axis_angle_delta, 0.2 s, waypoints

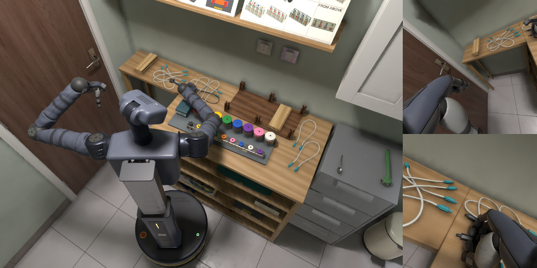R 730 -139 857, 21 16 -96, 83 -55 9, 2, tips 18 33 106, 19 58 107, 6 43 74, -10 41 66, -21 39 59. L 420 308 1149, 0 0 -100, -100 0 0, 96, tips 15 12 123, 21 -106 124, 4 -106 125, -13 -107 122, -28 -104 102. Base. Camera -589 -272 2204, 58 2 -81, 0 -100 -3

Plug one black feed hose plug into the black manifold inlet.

right position: 0.0 0.0 0.0; rotation: -0.16 -0.99 -0.02 0.1; gripper: 0.1; thumb: 0.1 1.6 -0.9; index: 0.3 -1.5 -1.0; middle: 0.0 0.0 -0.2; ring: 0.0 0.0 -0.2; little: 0.1 0.0 -0.3
left position: -0.1 0.0 0.0
base: 0.0 0.0 0.0
